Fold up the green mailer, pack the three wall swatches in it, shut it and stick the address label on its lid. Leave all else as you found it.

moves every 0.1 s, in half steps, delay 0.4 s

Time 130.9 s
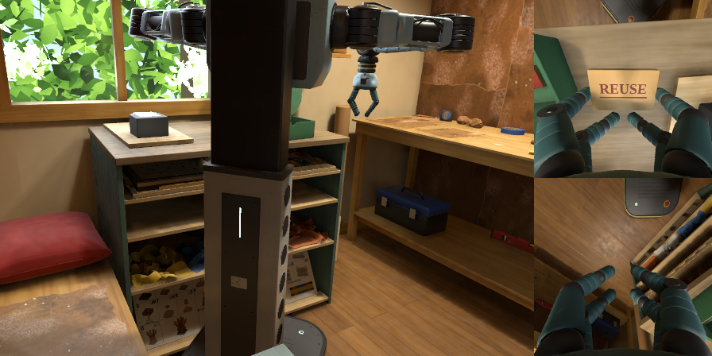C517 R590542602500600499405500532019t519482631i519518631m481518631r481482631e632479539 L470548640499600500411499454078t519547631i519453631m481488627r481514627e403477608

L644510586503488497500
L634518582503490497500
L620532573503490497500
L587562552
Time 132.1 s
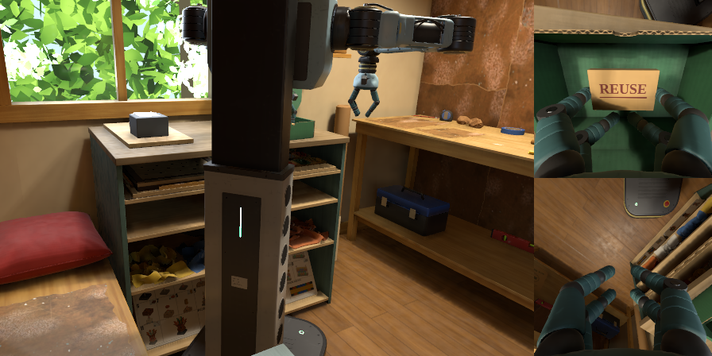C517 R590542602500600499405500532019t519482631i519518631m481518631r481482631e632480539 L522566670500600499419499442078t519547631i519453631m481488627r481514627e461487628

Lt500505500i500496500m500494500r500506500
Lt500516500i500484500m500469504r500531504
Lt500517500i500482499m500461504r500540504
Lt500511500i500487500m500464503r500536503
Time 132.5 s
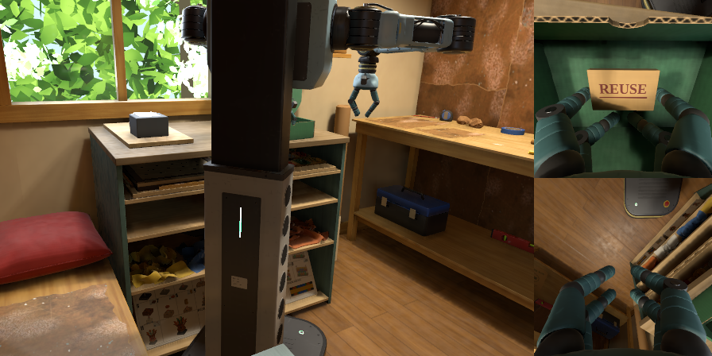C517 R590542602500600499405500532019t519482631i519518631m481518631r481482631e632480539 L522572670500600500419500442080t519548631i519452631m481488627r481514627e463490628

Lt500501500i500497500m500476500r500522500
Lt500494500i500505500m500487499
Lt500494500i500507500r500505499
hold
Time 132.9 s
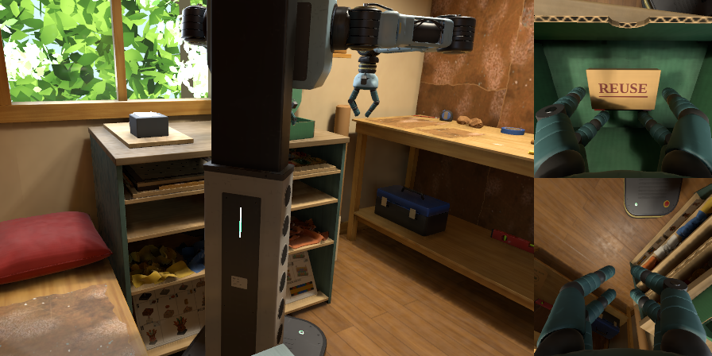C517 R590542602500600499405500532019t519482631i519518631m481518631r481482631e632480539 L522572670500600500419500442108t519563631i519439631m481465631r481537631e463490628

hold
hold
L497496497
L497482497
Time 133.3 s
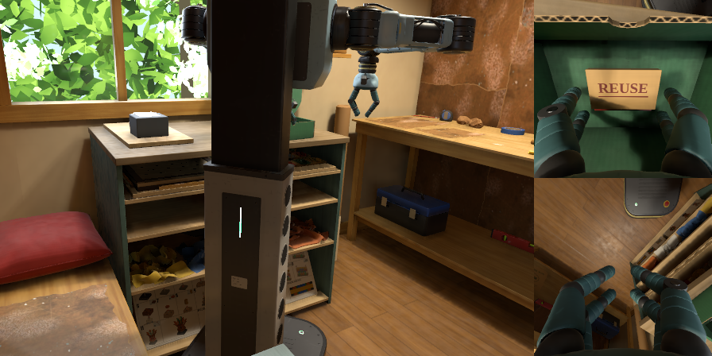C517 R590542602500600499405500532019t519482631i519518631m481518631r481482631e632480539 L522572670500600500419500442107t519561631i519438631m481442631r481558632e463490628

L499462499
L499428499
L496406496t500501500i500499500m500498500r500501500
L482416487501500501500
L465444476501502501500
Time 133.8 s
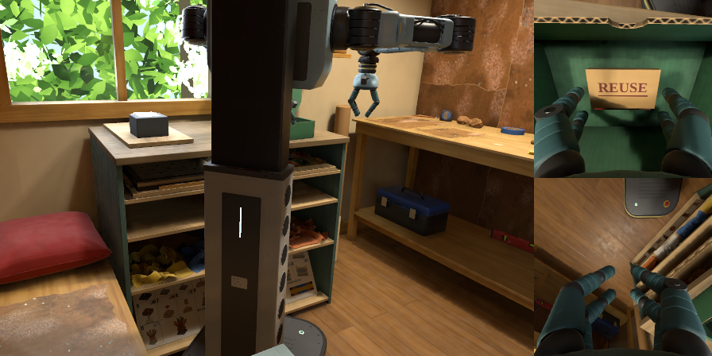C517 R590542602500600499405500532019t519482631i519518631m481518631r481482631e632480539 L522571670500600500419500442103t519560631i519441631m481441631r481559631e462490628

L432468457504504504500i500499500e418464502
Re500498503 L402476437507508504500e388462495
L376476420508510506500e363460483
L362474408508512506500e350462468
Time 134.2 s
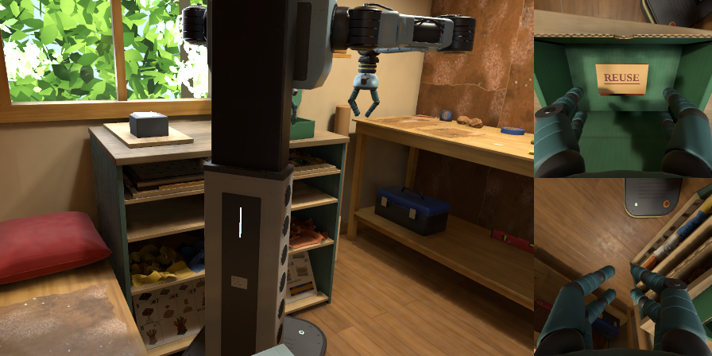C517 R590542602500600499405500532019t519482631i519518631m481518631r481482631e632480539 L521558669500600501419500442104t519561631i519440631m481439631r481560631e458484629

L357472403510512507500
L355472401510512507500
L355474407510510507500
L354476420508510509500
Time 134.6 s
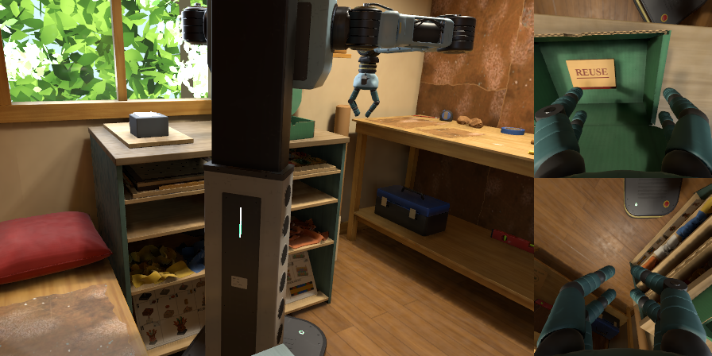C517 R590542602500600499405500532019t519482631i519518631m481518631r481482631e632479539 L506554660498600505416501445105t519561631i519439631m481439631r481560631e442478629

L352482449507510507500
L350486482507508507500
L346492520506508506500
L343498545506506506500
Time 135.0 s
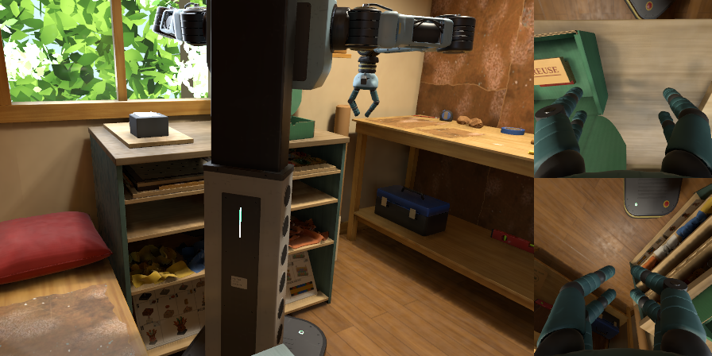C517 R590542602500600499405500532019t519482631i519518631m481518631r481482631e632480539 L483549645496599512413502451105t519561631i519439631m481439631r481560631e418474619

L340500562506506506500
L338502569506506506500
L338500572506506506500
L338500572506506506500
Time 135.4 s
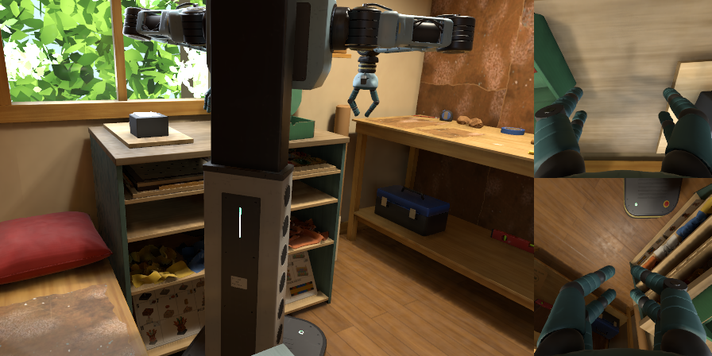C517 R590542602500600499405500532019t519482631i519518631m481518631r481482631e632480539 L460547643494598517411502455105t519561631i519439631m481439631r481560631e398477602

L338500572507504507500
L337500571508504506500
L337500571508504506500
L337500571508506506500
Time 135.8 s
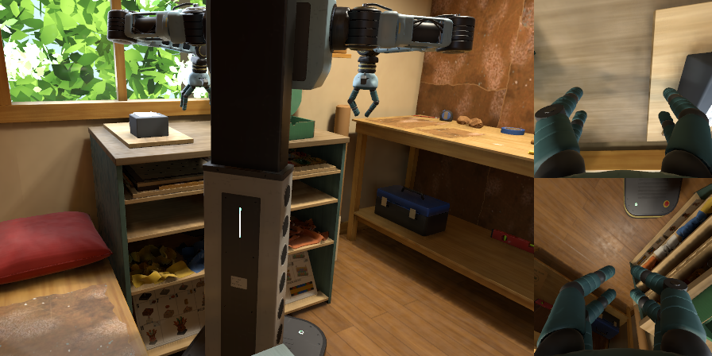C517 R590542602500600499405500532019t519482631i519518631m481518631r481482631e632480539 L435547654493598519409502459105t519561631i519439631m481439631r481560631e390481587

L338500572508506506500
L340498571508506506500
L345498568508506506500
L355498564
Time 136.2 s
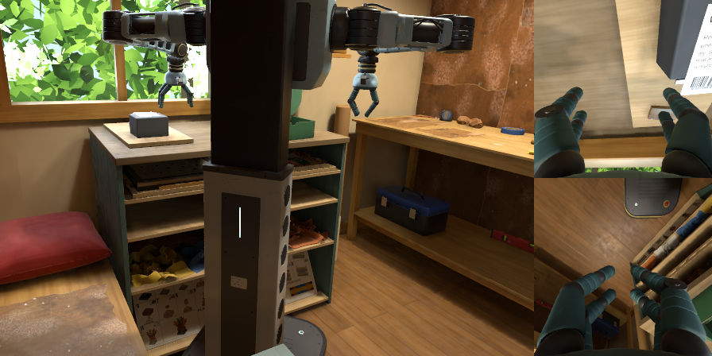C517 R590542602500600499405500532019t519482631i519518631m481518631r481482631e632480539 L409547666492597523408501461105t519561631i519439631m481439631r481560631e388482582

L382498551506504506500e525490557
L412496539506502506500e524490550
L446496522e515492530
Le508496517
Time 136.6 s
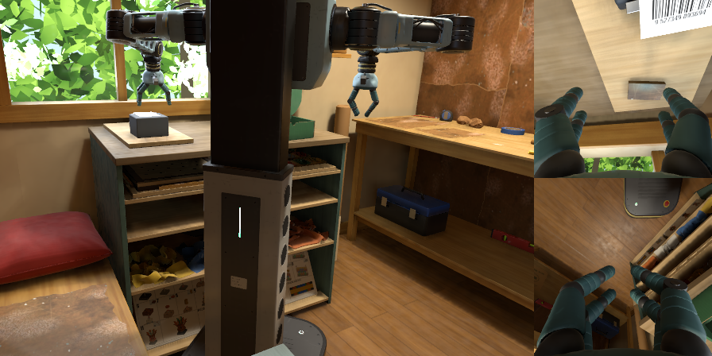C517 R589542602500600499405500532019t519482631i519518631m481518631r481482631e632480539 L385548677491596526406501465105t519561631i519439631m481439631r481560631e389481586

hold
hold
hold
hold
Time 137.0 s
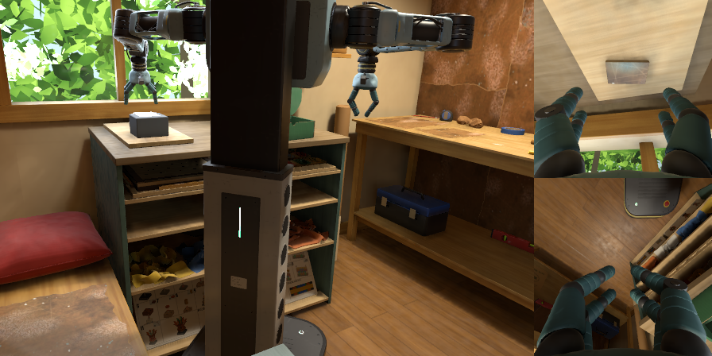C517 R589542602500600499405500532019t519482631i519518631m481518631r481482631e632479539 L371548683490595528406501466105t519561631i519439631m481439631r481560631e393479594

L500516500t500497501i500504501m500504501r500496501
L499536499t500493501i500510502m500510502r500490502
L497568500t500498501i500504501m500504501r500496501
L494592500t500494501i500509502m500509502r500491502
L496598501t500503499i500496499m500496499r500504499
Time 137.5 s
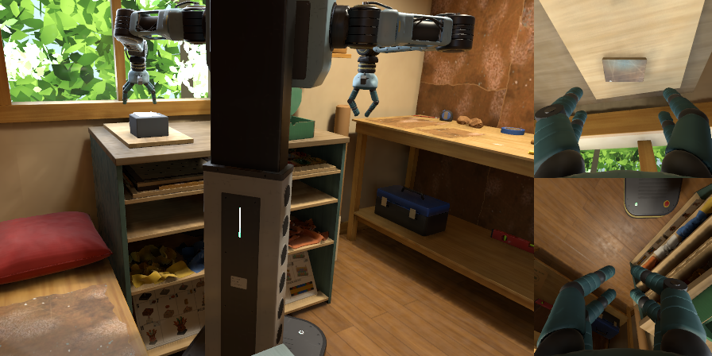C517 R589542602500600499405500532019t519482631i519518631m481518631r481482631e632479539 L370548683489595529406500466105t519561631i519439631m481439631r481560631e393479594

L496590501t500502499
L499566499
L500544497
L499522496
